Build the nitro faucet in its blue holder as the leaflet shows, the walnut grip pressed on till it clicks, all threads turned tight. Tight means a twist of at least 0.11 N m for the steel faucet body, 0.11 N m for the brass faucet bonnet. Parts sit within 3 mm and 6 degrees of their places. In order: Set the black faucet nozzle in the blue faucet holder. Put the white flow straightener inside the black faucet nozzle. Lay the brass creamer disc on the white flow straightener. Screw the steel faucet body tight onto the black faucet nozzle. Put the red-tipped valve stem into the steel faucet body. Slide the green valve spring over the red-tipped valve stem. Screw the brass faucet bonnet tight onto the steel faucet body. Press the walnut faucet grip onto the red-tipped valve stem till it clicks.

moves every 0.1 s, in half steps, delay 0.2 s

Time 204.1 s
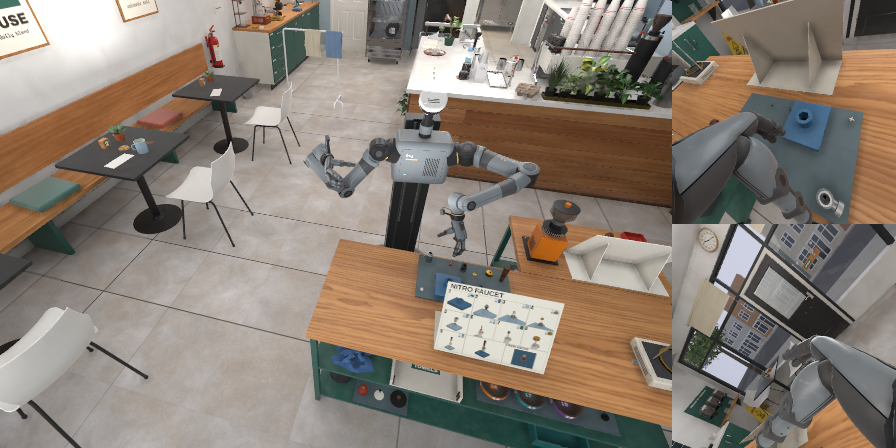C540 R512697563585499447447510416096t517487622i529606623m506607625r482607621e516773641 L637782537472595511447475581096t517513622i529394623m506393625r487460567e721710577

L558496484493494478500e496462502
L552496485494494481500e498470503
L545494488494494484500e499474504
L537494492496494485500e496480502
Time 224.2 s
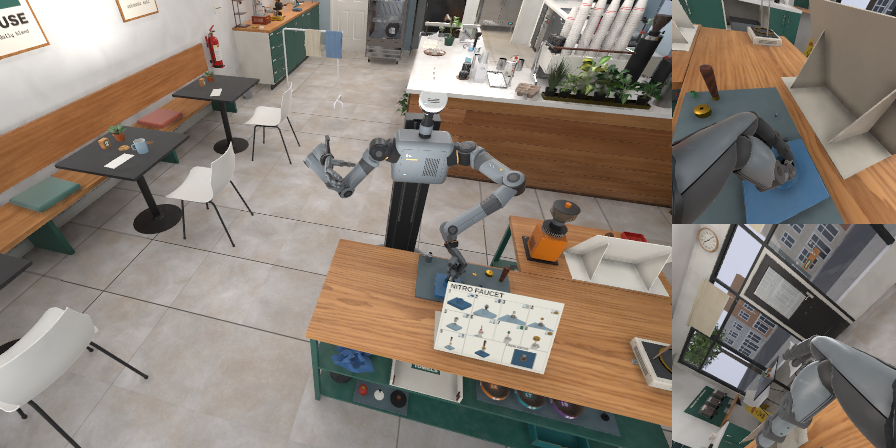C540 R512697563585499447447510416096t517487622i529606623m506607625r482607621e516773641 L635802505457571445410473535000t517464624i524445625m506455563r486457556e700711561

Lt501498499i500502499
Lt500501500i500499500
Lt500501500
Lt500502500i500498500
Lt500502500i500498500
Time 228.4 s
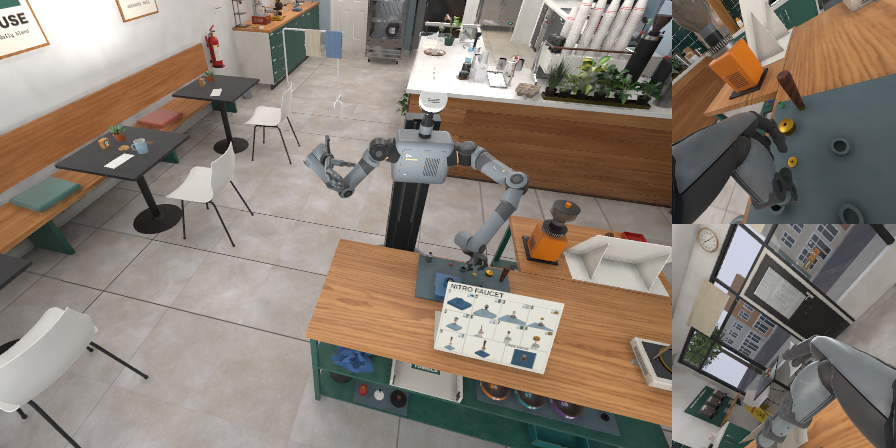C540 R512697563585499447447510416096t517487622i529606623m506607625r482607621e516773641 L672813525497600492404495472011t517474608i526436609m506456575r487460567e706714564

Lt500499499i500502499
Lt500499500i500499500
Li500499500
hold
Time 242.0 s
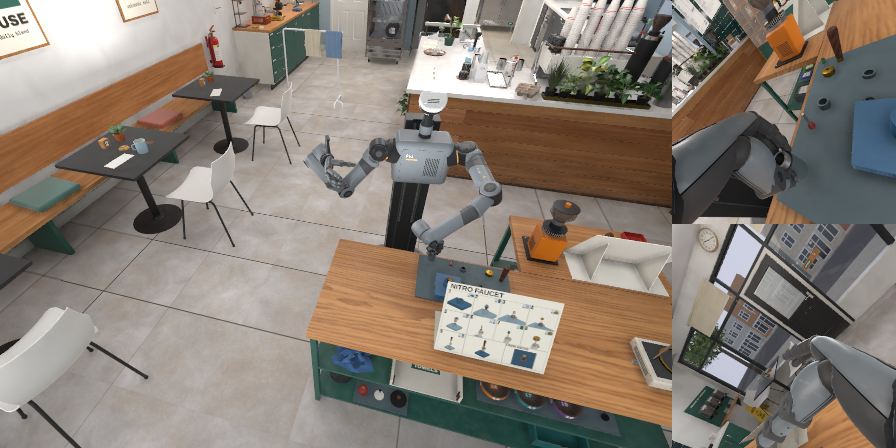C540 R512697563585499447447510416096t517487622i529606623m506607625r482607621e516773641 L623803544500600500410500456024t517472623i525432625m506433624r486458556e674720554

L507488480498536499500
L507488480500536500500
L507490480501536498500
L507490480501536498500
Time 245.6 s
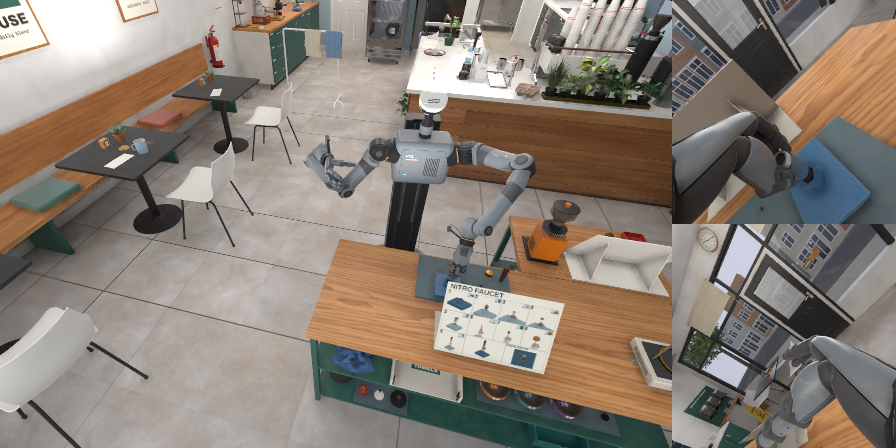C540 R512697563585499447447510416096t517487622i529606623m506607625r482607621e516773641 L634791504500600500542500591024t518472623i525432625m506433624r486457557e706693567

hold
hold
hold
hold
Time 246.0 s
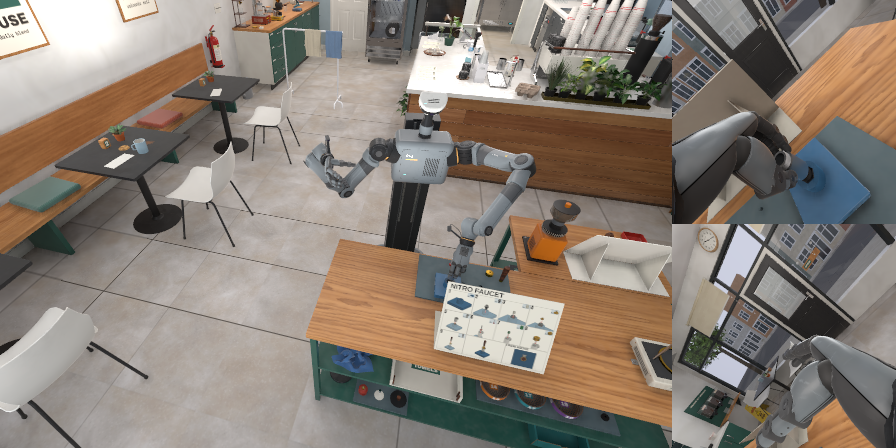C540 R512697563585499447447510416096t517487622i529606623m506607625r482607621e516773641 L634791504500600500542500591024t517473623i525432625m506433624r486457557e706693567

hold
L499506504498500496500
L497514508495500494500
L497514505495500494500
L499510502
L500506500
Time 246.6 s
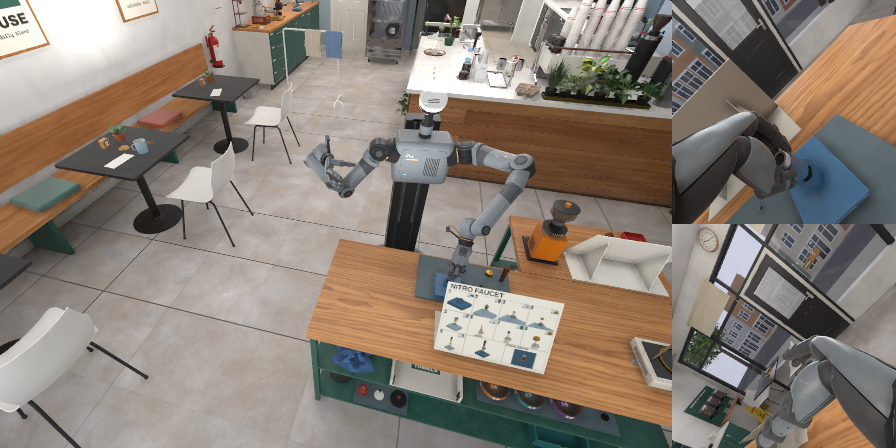C540 R512697563585499447447510416096t517487622i529606623m506607625r482607621e516773641 L634793505503600498542501591024t517473623i525432625m506433624r486457557e705693566

hold
hold
hold
L500498500
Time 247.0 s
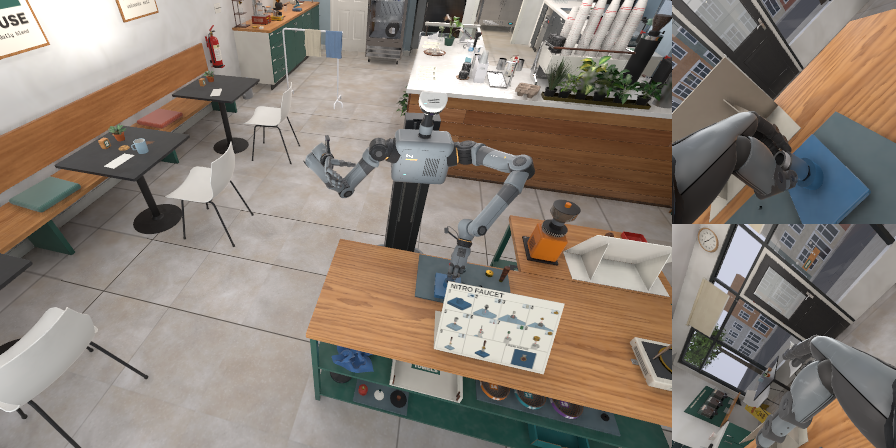C540 R512697563585499447447510416096t517487622i529606623m506607625r482607621e516773641 L634794505503600497542501591024t517473623i525432624m506433624r486457557e704694565

L502496501
L501496498
hold
L498498499
L500500500
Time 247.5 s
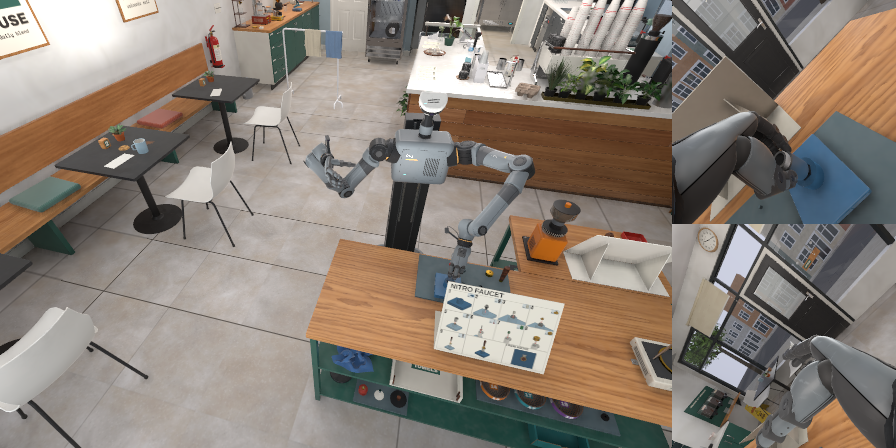C540 R512697563585499447447510416096t517487622i529606623m506607625r482607621e516773641 L634794504504600497542501591024t517473623i525432624m506433624r486457557e704694566

L500502500
L500502500
hold
L502502501
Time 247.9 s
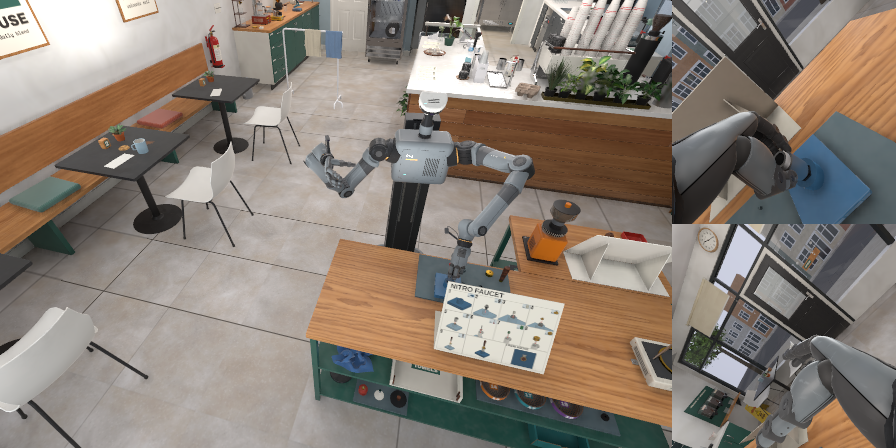C540 R512697563585499447447510416096t517487622i529606623m506607625r482607621e516773641 L634794504503600497542501591024t517473623i525432624m506433624r486457557e704694565

hold
hold
L500502500
L500504500
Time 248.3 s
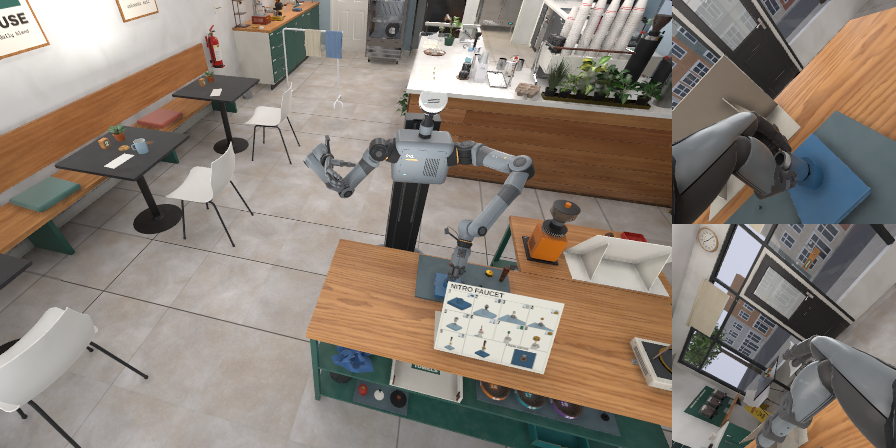C540 R512697563585499447447510416096t517487622i529606623m506607625r482607621e516773641 L634795504504600497542501591024t517473623i525432624m506433624r486457557e704694565

hold
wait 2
L500502503t501493499i500504499m500503499
L500502503500498500500t500501500i500501500m500501500
L500502500500496500500i500499500m500499500
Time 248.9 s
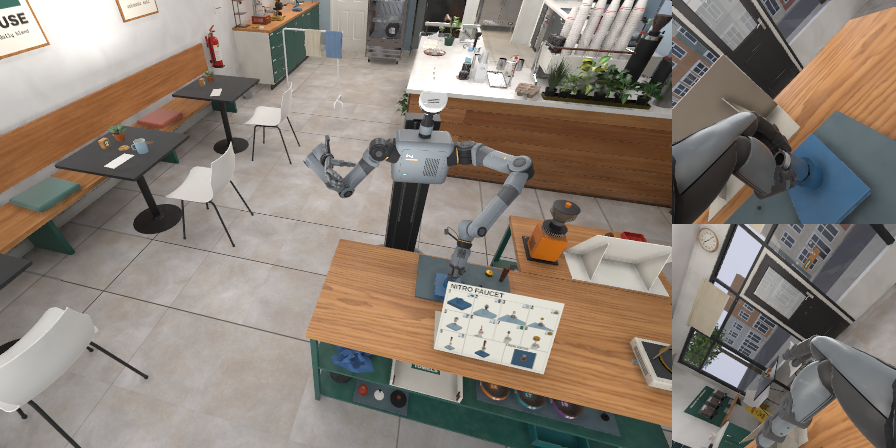C540 R512697563585499447447510416096t517487622i529606623m506607625r482607621e516773641 L634795504504600497542501591024t517473623i525432624m506433624r486457557e704694565

L500502500t500501500i500498500m500498500e492494497
L502494501502502501500t500501500i500498500m500498500e499490502
L500484500504504505500t500503500i500497500m500497500
L500478497504502505500m500497500
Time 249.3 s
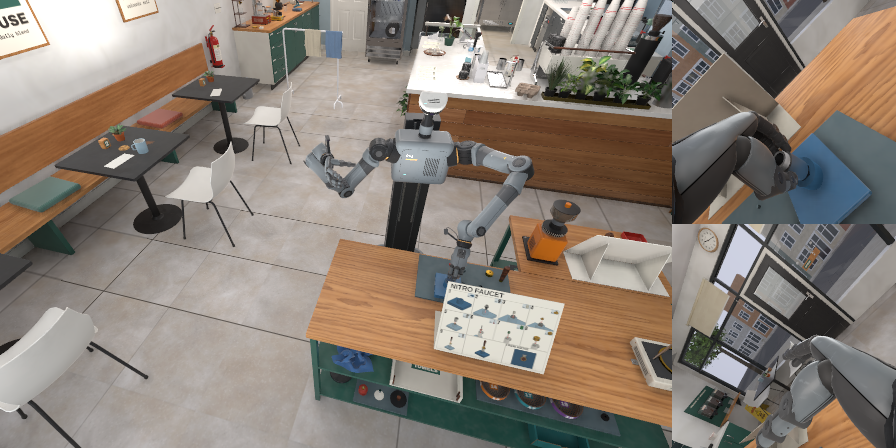C540 R512697563585499447447510416096t517487622i529606623m506607625r482607621e516773641 L634795504503600497540502591027t516474623i526430625m506431624r486457557e703694565

L500480497505496503500t500499500i500502500m500501500r500500501
L497488500503466502500t500499500r500501505e497502498
L497496500502434501500r500503507e480506486
L498498499499414502500r500502507
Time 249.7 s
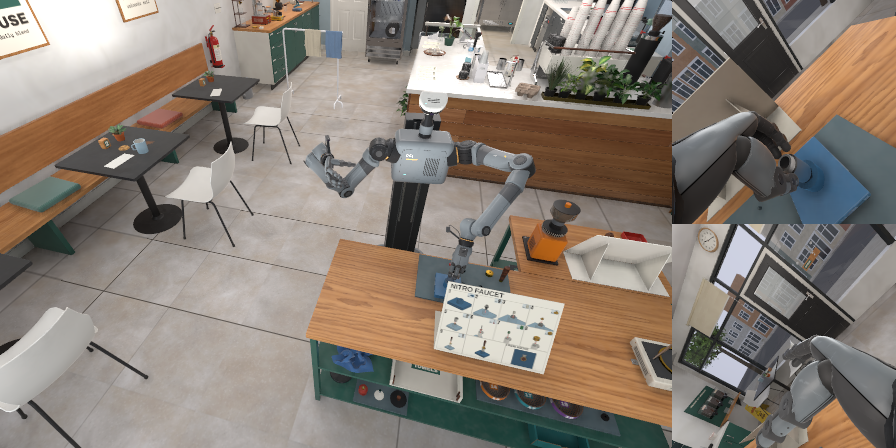C540 R512697563585499447447510416096t517487622i529606623m506607625r482607621e516773641 L634792504500600500541500591032t516476623i526428625m506429624r486457557e705692566

L498496496497402500500
L498498496498394499500r500500503
L500498497500392500500e421520467
L498498499500394500500
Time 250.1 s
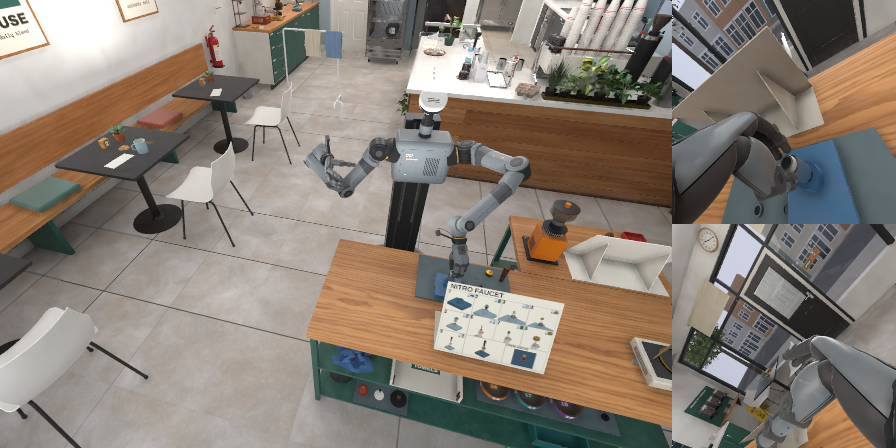C540 R512697563585499447447510416096t517487622i529606623m506607625r482607621e516773641 L634791504499600500481500598028t516476623i526431625m506430624r487459565e698694562

L498498499498394499500
L500500500498392499500
L500500500500392500500
L500502500500394500500
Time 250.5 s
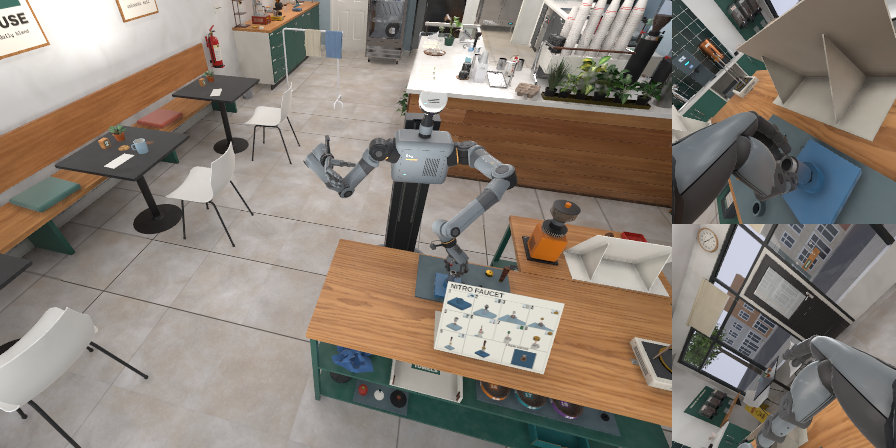C540 R512697563585499447447510416096t517487622i529606623m506607625r482607621e516773641 L634791503499600500411500545028t516475623i526431625m506431624r487460566e678703554

L500502500500396500500
L502500501499396502500t500496500i500505500m500504500
L503500500499396502500
L504500498500416500500i500505500m500504500
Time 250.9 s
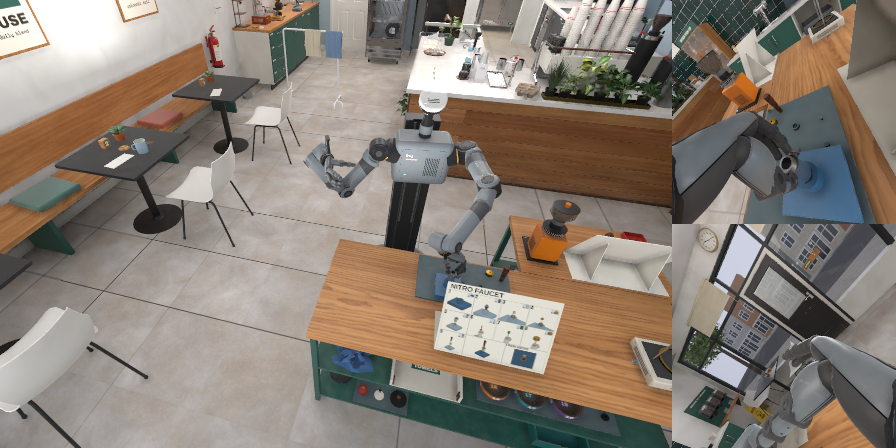C540 R512697563585499447447510416096t517487622i529606623m506607625r482607621e516773641 L634791504500600500403500475028t516475623i526431625m506431624r487460566e668712553

L503500500500460500500t500497500i500500499m500504500
Lt500501500i500501500m500499500
Lt501497499i500502499m500501499r500500499
Lt501496499i500504500r500500497
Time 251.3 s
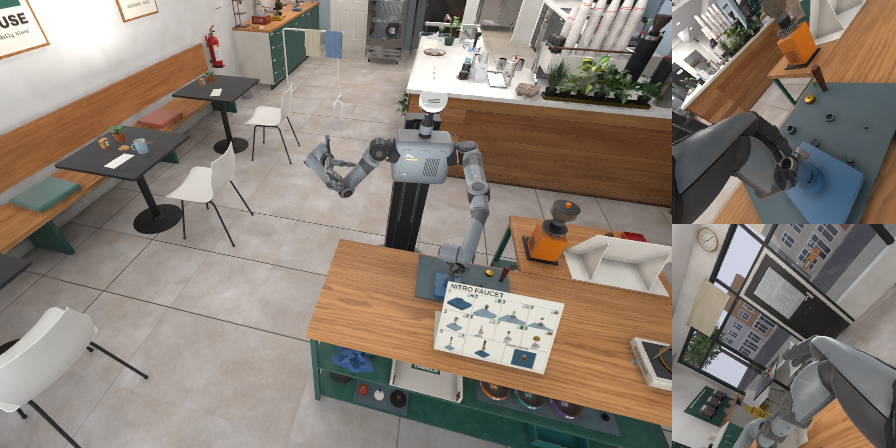C540 R512697563585499447447510416096t517487622i529606623m506607625r482607621e516773641 L634791504500600501433501426021t516472623i525435625m506435624r487460566e661720554

Lt501497500i500502500
Li500502500r500500497
L500500500500520500500t500496499i500503499m500502500r500500497
L500500500500564500500
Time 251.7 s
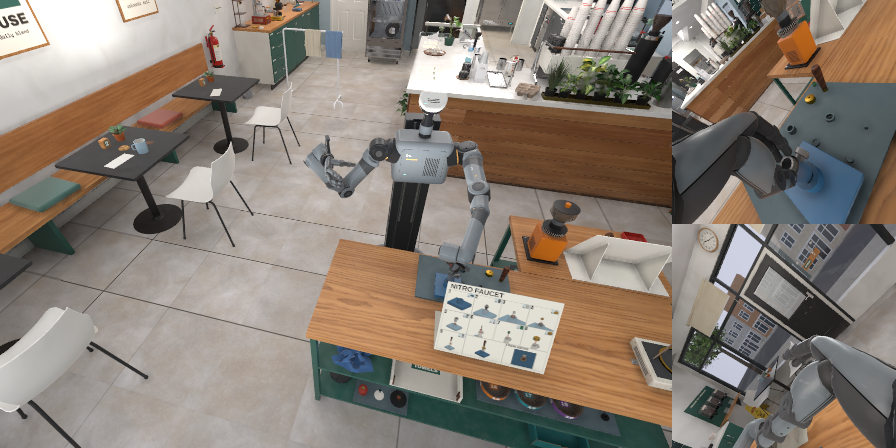C540 R512697563585499447447510416096t517487622i529606623m506607625r482607621e516773641 L634791503500600500433500426020t517472623i525435625m506435624r487459564e661719554

L500500500500596500500t500496499i500504499m500502500r500499498
L499500502501606498500t500495499r500499498
L499500502501606498500t500494499i500504499m500502499r500499498
L500500500501606498500m500503499r500499498
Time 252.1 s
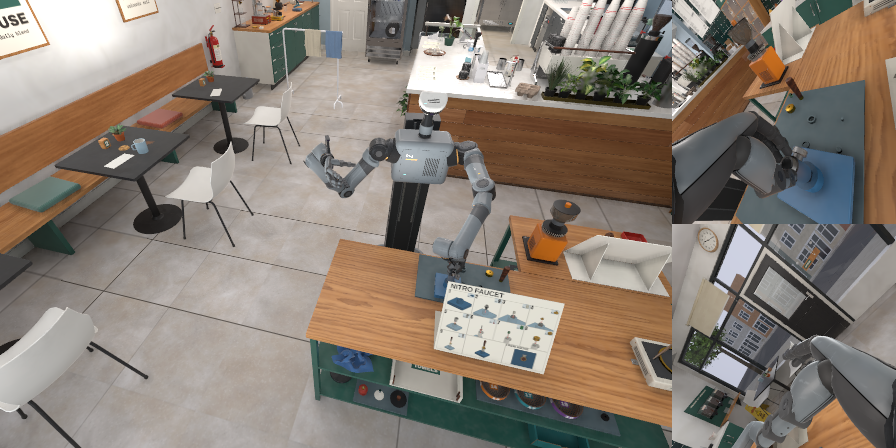C540 R512697563585499447447510416096t517487622i529606623m506607625r482607621e516773641 L634791503500600500408500460019t517471623i525436625m506436624r487459561e666714553

L499500502501606498500t500494499i500505499r500499498
L499500502500606500500r500499498
L500500503500606500500t500493498
L500502503501606498500
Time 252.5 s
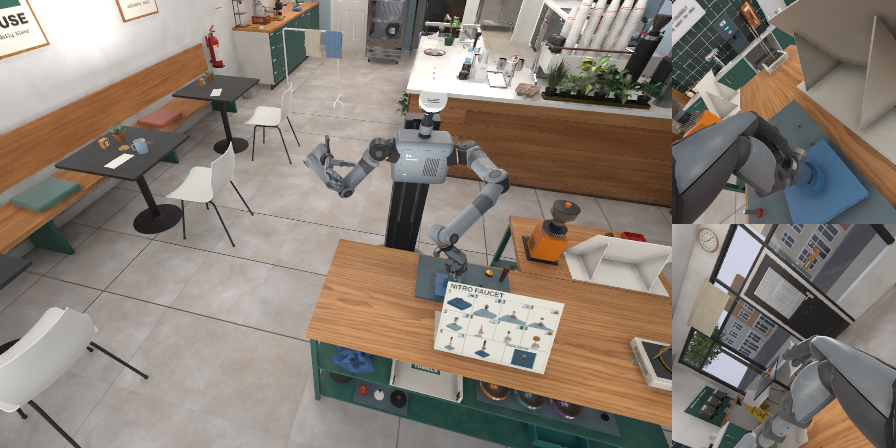C540 R512697563585499447447510416096t517487622i529606623m506607625r482607621e516773641 L634791503500600500408500540018t517471623i525436624m506436624r487458558e678703554

L500502503501606498500
L500502503500606500500
L500502503500600500500e560482532
L503504502502584501500
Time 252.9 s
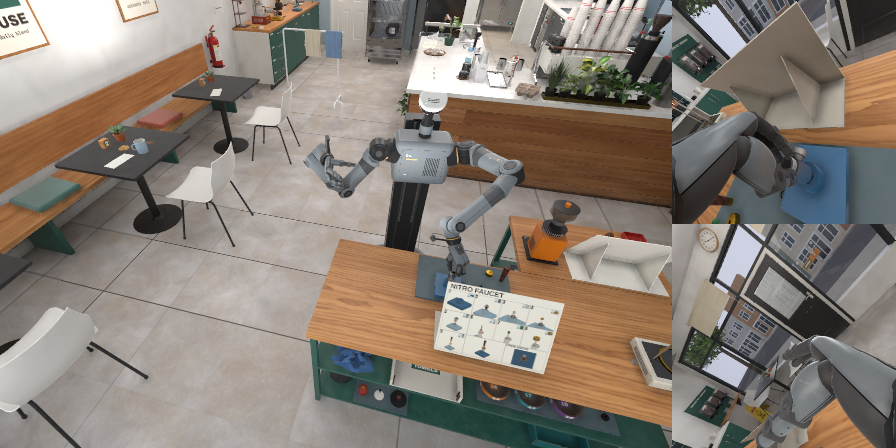C540 R512697563585499447448510416096t517487622i529606623m506607625r482607621e516773641 L634791504501600500467500594018t517471623i525436625m506436624r486457557e694695560

L502504501502574501500e526488518
L503504500500556500500t500497499i500502499m500502499
L501502498t500499500i500501500m500501500
L501504498502488501500t500501500i500499500m500499500e501508498
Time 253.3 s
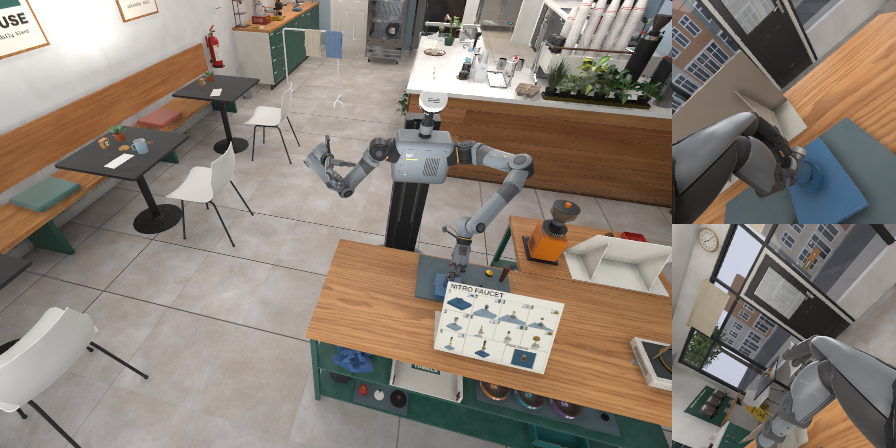C540 R512697563585499447447510416096t517487622i529606623m506607625r482607621e516773641 L634791504500600500534500594018t517470623i525436625m506436624r486457557e704692566

L500504500503452502500t500502500i500498500m500498500
L500502500502428501500t500502500i500498500m500498500
L498498496500412500500t500503500i500498500m500498500
L498498496500398500500t500501500i500498500m500498500
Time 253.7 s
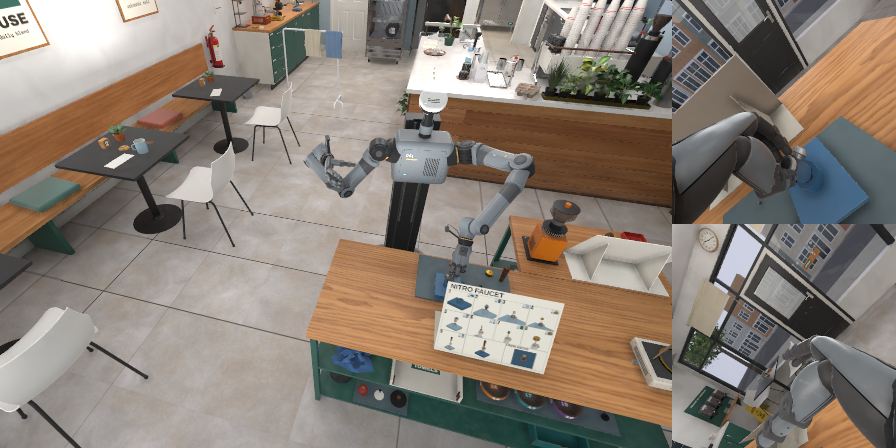C540 R512697563585499447447510416096t517487622i529606623m506607625r482607621e516773641 L634791504500600501529499596021t517472623i525434625m506434624r486457557e704692566

L500498497500392500500t500501500
L500498497498390499500t500501500i500498500m500498500r500502504
L498498499498390499500r500501505
L497500500500390500500t500501500r500501505
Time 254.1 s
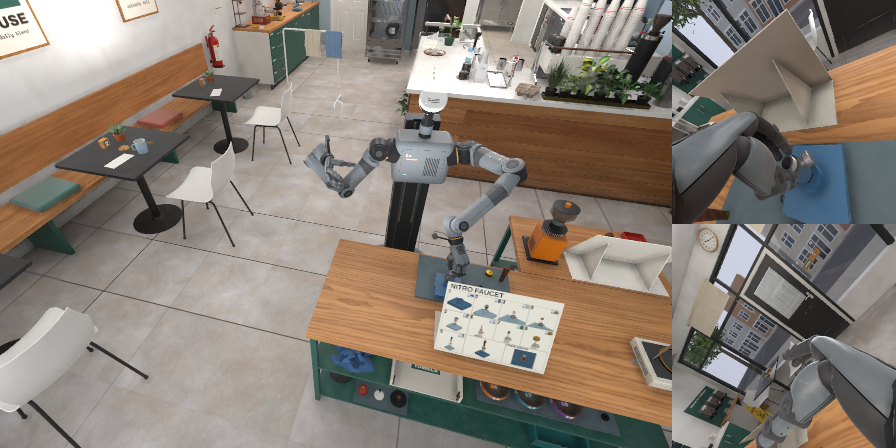C540 R512697563585499447447510416096t517487622i529606623m506607625r482607621e516773641 L634791504499600501459499591026t517474623i525432625m506432624r486457557e693696559

L498500499500392500500r500501505
L500500500500392500500r500501504
L500500500500392500500t500501501r500501503
L500500500499394502500i500502500r500500502
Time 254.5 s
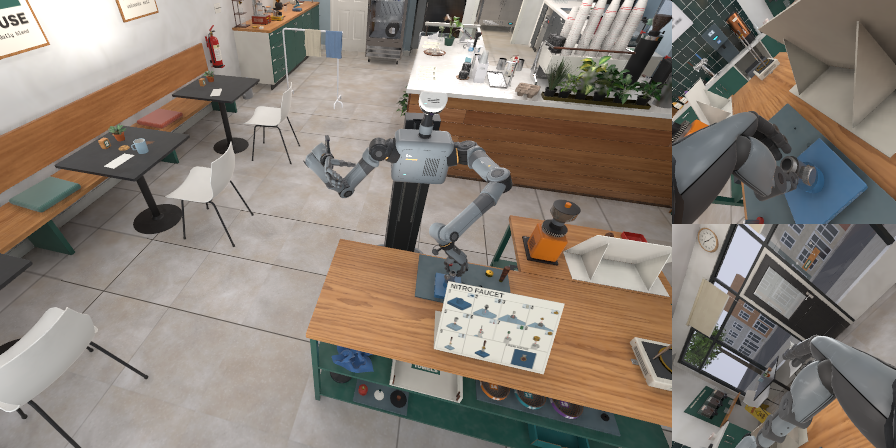C540 R512697563585499447447510416096t517487622i529606623m506607625r482607621e516773641 L634791503500600500405500531028t517475623i526431625m506431624r487459563e677704554

L502502501499394502500t500496500i499506500m500504500
L503502502499396502500t500494500
L503500500500428500500i499506500m500504500
Lt500501500i500501500m500505500
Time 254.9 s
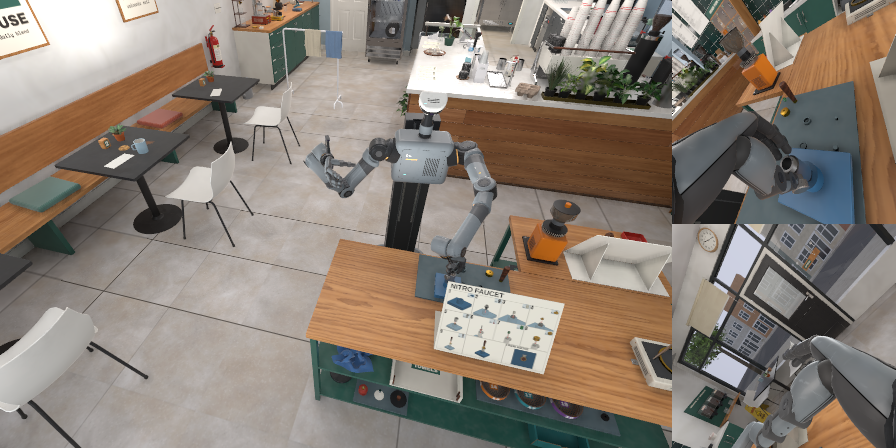C540 R512697563585499447447510416096t517487622i529606623m506607625r482607621e516773641 L634791503500600500413500451026t517475624i525433625m506431624r487460567e665716554

L500500500t501498499i500502499m500500501
Lt501493498i500504498m500501499r500500499
Lt501492498i500504499r500500497
hold
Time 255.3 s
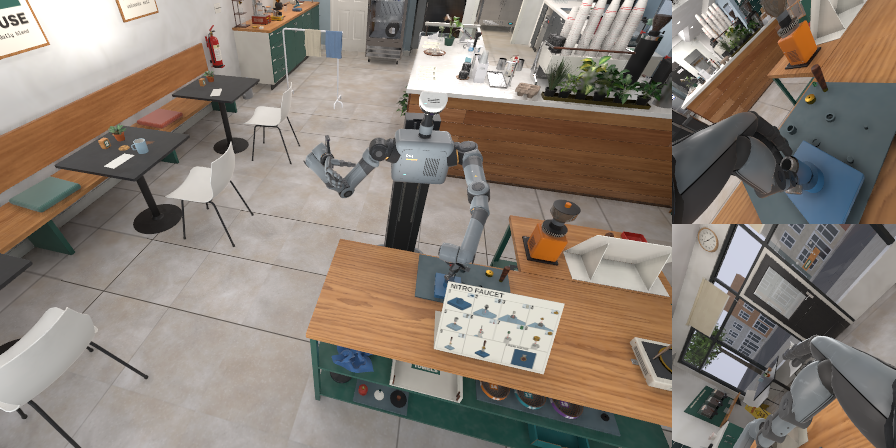C540 R512697563585499447447510416096t517487622i529606623m506607625r482607621e516773641 L634791504500600500433500426021t516473624i525436625m506436625r487459567e661720554

Lt501494499r500500497
L500498500500532500500t501495499r500500497
L498498499500576500500r500500497
L499498502500602500500
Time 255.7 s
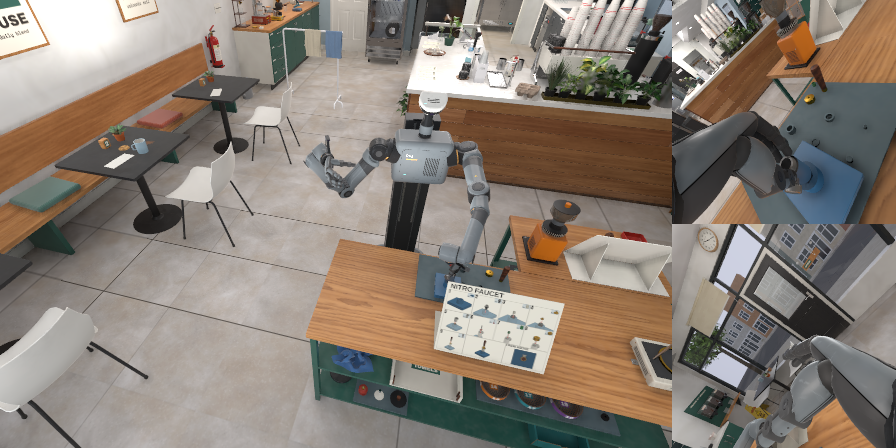C540 R512697563585499447447510416096t517487622i529606623m506607625r482607621e516773641 L634791503500600500432500426019t516471623i525436625m506435624r487459564e661720554

L499498502501608498500t500494499m500502500r500499498
L499500502501606498500t500493499i500505499r500499498
L499500502501606498500m500502499r500499498
L500500503501606498500i500506499m500503499r500499498
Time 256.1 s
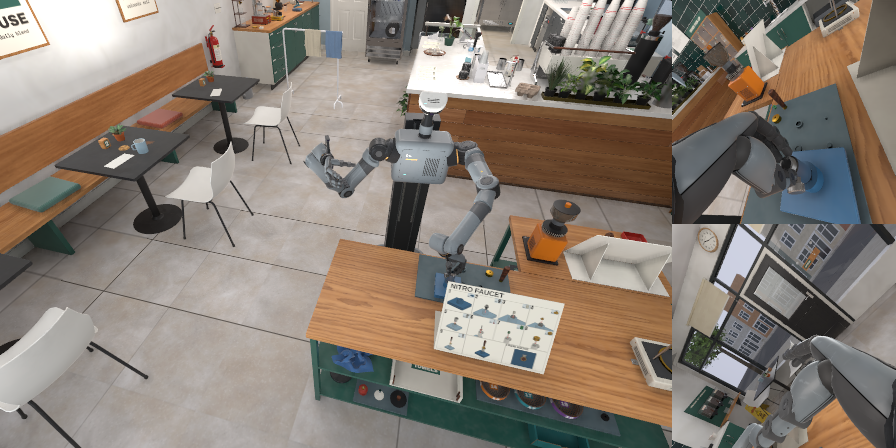C540 R512697563585499447447510416096t517487622i529606623m506607625r482607621e516773641 L634791503500600500401500486019t517471623i525436625m506435624r487459560e670710553

L500500503500606500500t500493498r500499498e566450517
L500500503500606500500
L500502503501606498500
L500502503501606498500
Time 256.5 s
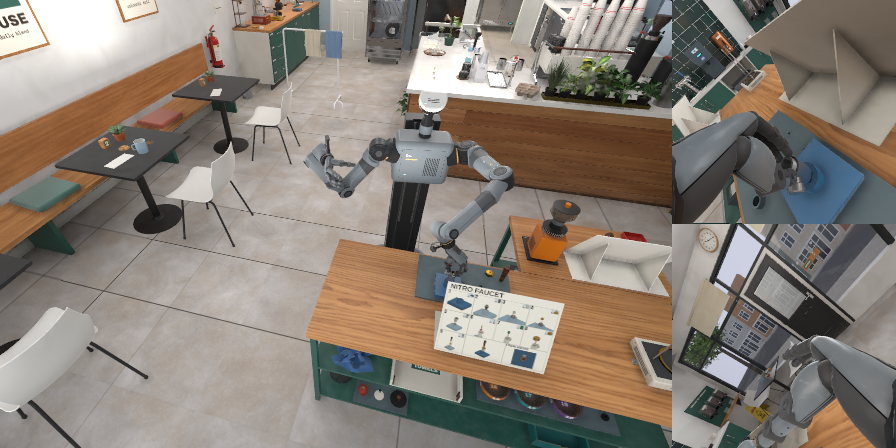C540 R512697563585499447448510416096t517487622i529606623m506607625r482607621e516773641 L634791503500600500422500563018t517471624i525437625m506436624r487458558e683700556

L500502503500604500500
L503502502500594500500
L503504502502580501500e537488524
L502504501502572501500i500505498m500502499r500500499
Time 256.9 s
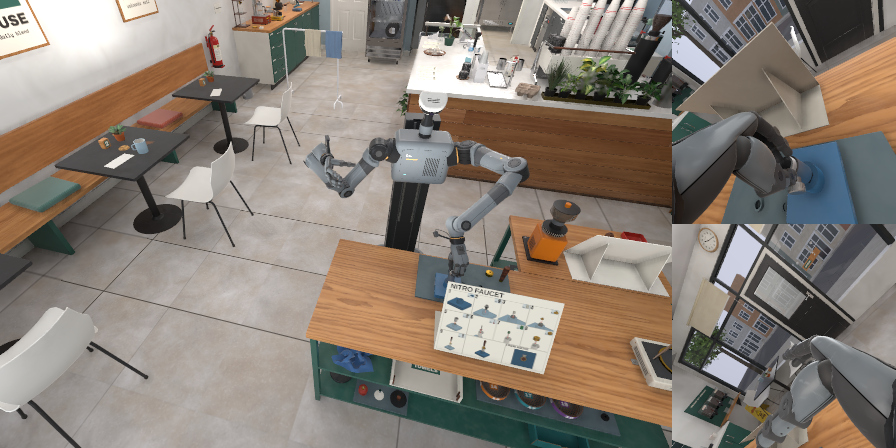C540 R512697563585499447448510416096t517487622i529606623m506607625r482607621e516773641 L634791504500600500493500600018t517471623i525437625m506436624r486457557e699694562

L501502498500548500500t500497499i500502499m500501499
Lt500501500i500499500m500499500r500500501
L501504498502476501500t500501500r500500501
L500502500502442501500t500502500i500498500m500498500
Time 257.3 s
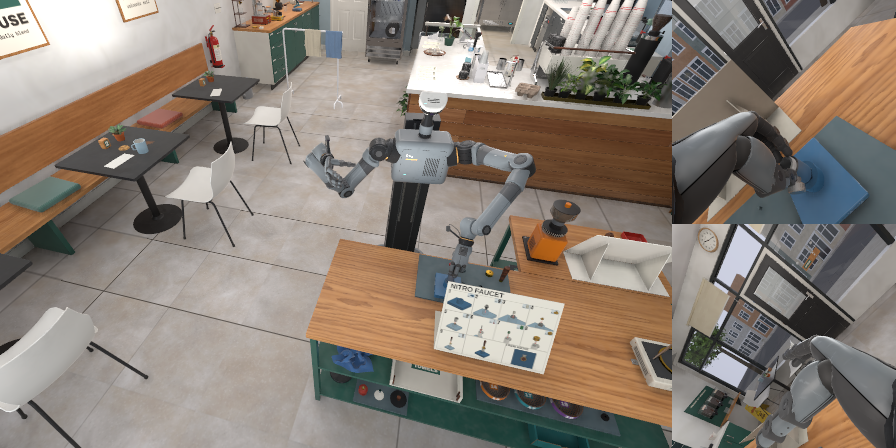C540 R512697563585499447447510416096t517487622i529606623m506607625r482607621e516773641 L634791504501600499544500590018t517471623i525437625m506436624r486457556e705692566

L498500499502422501500t500502500i500498500m500498500
L498498496500406500500t500504500i500496500m500496500
L498498496500396500500t500502500m500497500
L500498497500392500500m500499500
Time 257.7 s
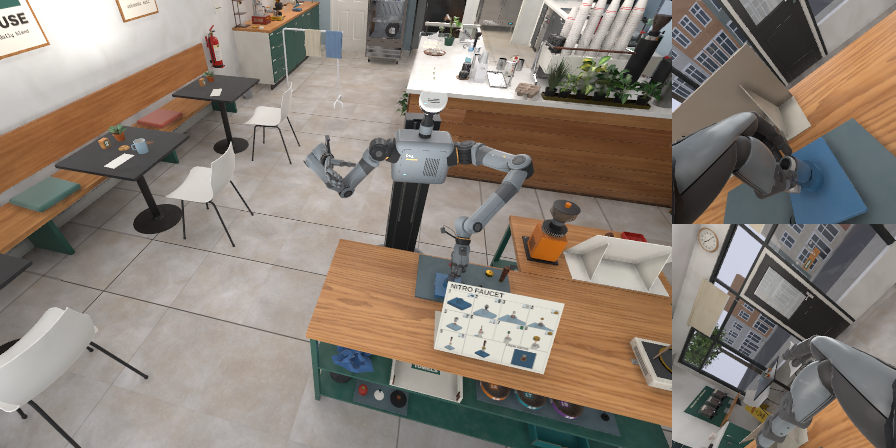C540 R512697563585499447447510416096t517487622i529606623m506607625r482607621e516773641 L634791504500600501510499599023t517473623i525434625m506433624r486457557e701693564

L498498499498390499500i500497500r500502504
L498498499498390499500i500498499r500502506
L498500499500392500500m500499500r500502506
L497500500500392500500i500501500r500500505
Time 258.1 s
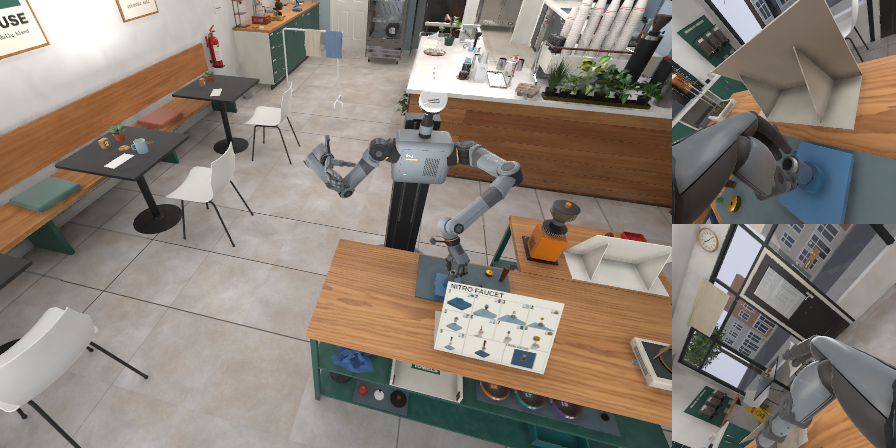C540 R512697563585499447447510416096t517487622i529606623m506607625r482607621e516773641 L634791504499600500436500577028t517475623i526431625m506431624r487458558e687698557

L499500502500392500500t500501500
L500500500499394502500r500500502
L502502501499394502500t500498500i500503500m500502500
L502502501500394500500t500496501i499506500m500504501
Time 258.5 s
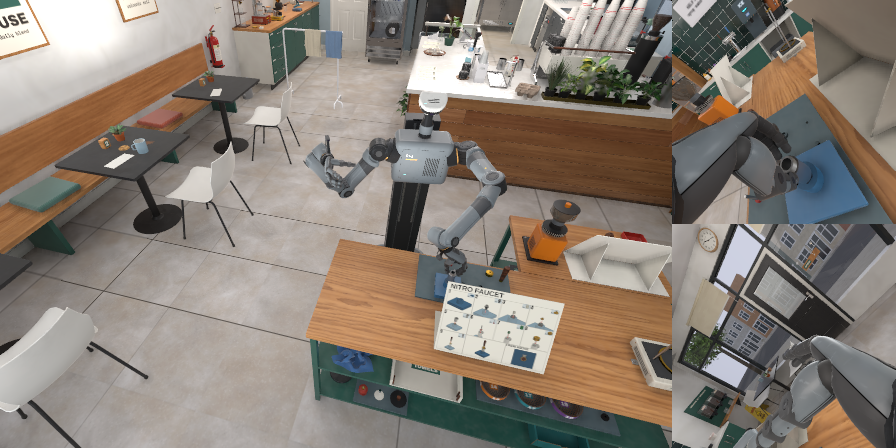C540 R512697563585499447447510416096t517487622i529606623m506607625r482607621e516773641 L634791503500600500400500504029t517476623i526430625m506430624r487459565e672708553

L503500500500402500500
L503500500499442502500t500495500i500505500m500505500
L503500500t500498499i500502499m500501499
Lt501495498i500503499m500502499r500500499
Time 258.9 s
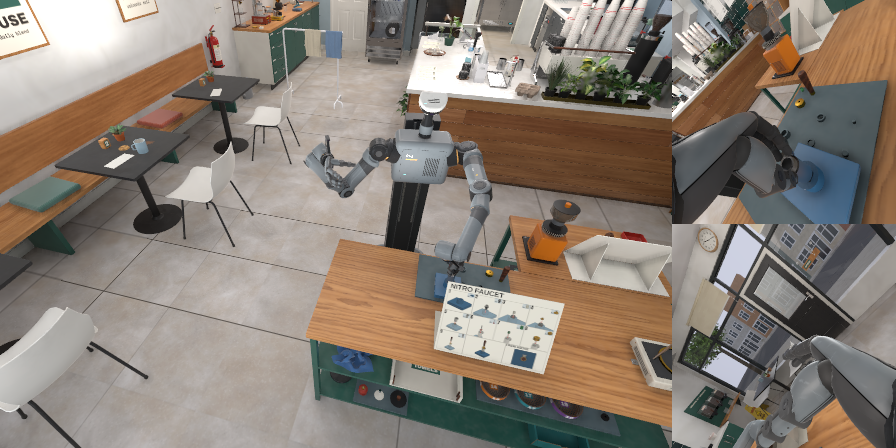C540 R512697563585499447447510416096t517487622i529606623m506607625r482607621e516773641 L634791504500600500427500431022t517473624i525435625m506433625r487460566e661719554

Lt501494498r500500497
hold
Li500503499r500500497
L500498500500508500500r500500497
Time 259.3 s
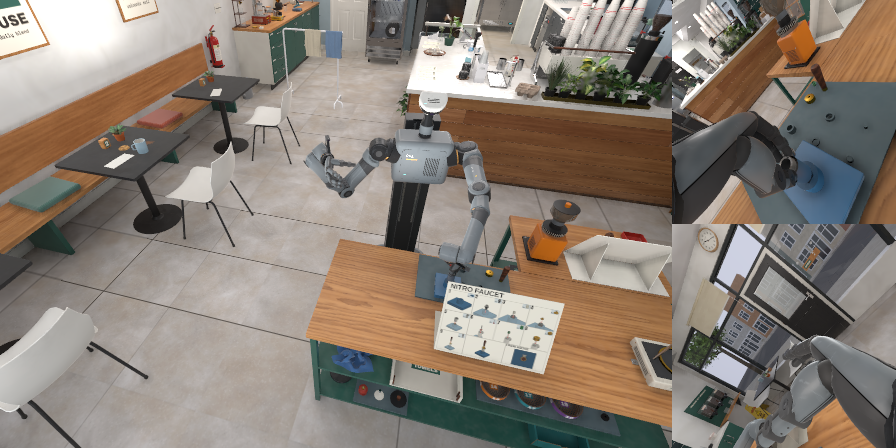C540 R512697563585499447447510416096t517487622i529606623m506607625r482607621e516773641 L634791504500600500433500426019t517471623i525436625m506435624r487460565e661720554

L500498500500544500500
L498500499501586498500
L499500502501604498500t500495499i500504499m500502499r500499498
L499498502500606500500
